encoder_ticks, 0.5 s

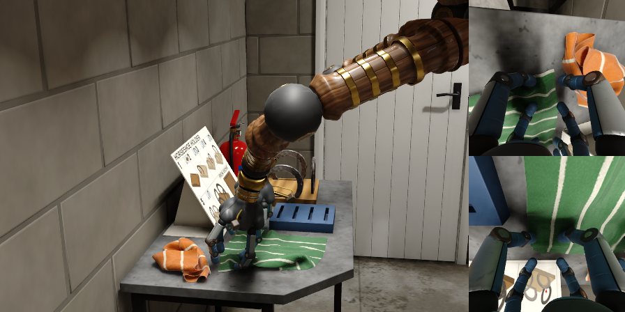R joints 40 65 -113 97 44 -67 28, 676 -124 26, 28 0 -96, 68 70 20, 65, tips 0 -41 178, 42 0 178, 0 44 178, -45 0 179. L joints 30 73 -119 95 49 -61 -51, 677 75 26, 28 0 -96, 68 71 20, 69, tips 0 45 180, 43 0 178, 0 -44 178, -45 0 179. Torso joints 489. Base. Camera 364 1432 682, 20 -94 -26, -98 -20 -3
2505,2782,764,3156,2550,1282,2365,65,0,-41,178,42,0,178,0,44,178,-45,0,179,2386,2874,691,3131,2611,1355,1466,69,0,45,180,43,0,178,0,-44,178,-45,0,179,489,0,0,2048

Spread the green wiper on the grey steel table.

2516,2788,765,3171,2552,1276,2363,82,0,-54,178,49,0,178,0,44,178,-45,0,178,2398,2882,693,3149,2612,1348,1467,86,0,50,179,57,0,179,0,-56,179,-50,0,179,489,0,0,2048
